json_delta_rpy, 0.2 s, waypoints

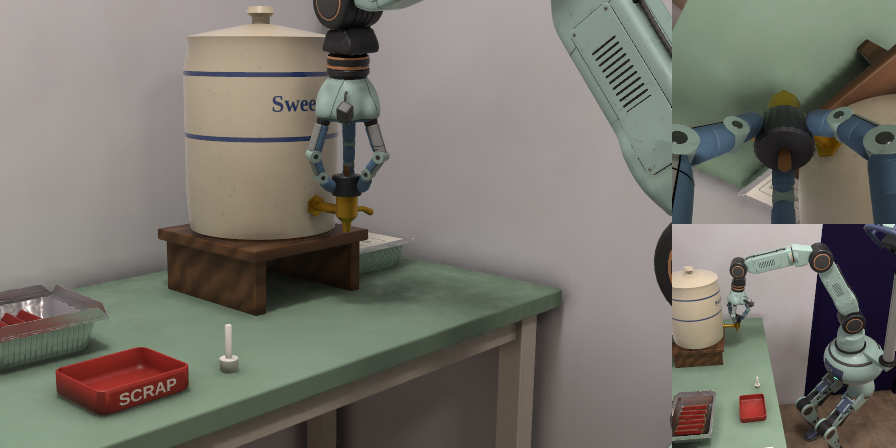R 467 -265 1018, 5 -12 -99, 98 -21 7, 37, tips 0 -26 146, 23 13 146, -24 13 146. Base. Camera 20 963 1202, 35 -92 -19, -94 -35 0

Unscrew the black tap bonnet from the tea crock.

{"arm": {"position": {"x": -0.1, "y": -0.3, "z": 1.0}, "rotation": {"roll": 0.0, "pitch": 0.0, "yaw": 29.0}, "grip": 0.16, "thumb": {"thumb_x": 0.0, "thumb_y": 21.0, "thumb_z": -10.0}, "index": {"index_x": -27.0, "index_y": -16.0, "index_z": -16.0}, "middle": {"middle_x": 26.0, "middle_y": -13.0, "middle_z": -14.0}}, "base": {"forward": 0.0, "left": -0.1, "turn_left": 0.0}}
